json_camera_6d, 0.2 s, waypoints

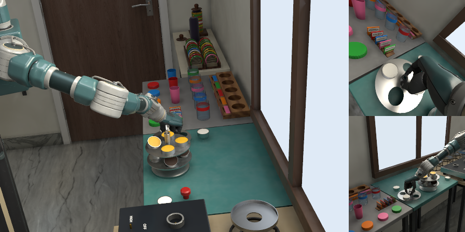R -12 78 1859, 2 80 60, 87 -30 38, 7, tips 17 31 124, 15 62 125, 7 45 63, -10 43 56, -22 41 51. Base. Camera 1745, -9 -89 -46
{"arm": {"position": [-0.012, 0.078, 1.859], "rotation": [-0.487, -0.513, 0.707, 0.873, -0.305, 0.381], "gripper": 0.007, "thumb": [0.017, 0.031, 0.124], "index": [0.015, 0.062, 0.125], "middle": [0.007, 0.045, 0.063], "ring": [-0.010, 0.043, 0.056], "little": [-0.022, 0.041, 0.051]}, "base": [0.000, 0.000, 0.000]}

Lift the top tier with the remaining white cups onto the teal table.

{"arm": {"position": [-0.012, 0.080, 1.860], "rotation": [-0.496, -0.512, 0.701, 0.868, -0.308, 0.389], "gripper": 0.000, "thumb": [0.018, 0.047, 0.118], "index": [0.018, 0.046, 0.119], "middle": [0.007, 0.045, 0.064], "ring": [-0.010, 0.043, 0.056], "little": [-0.022, 0.041, 0.051]}, "base": [0.000, 0.000, 0.000]}
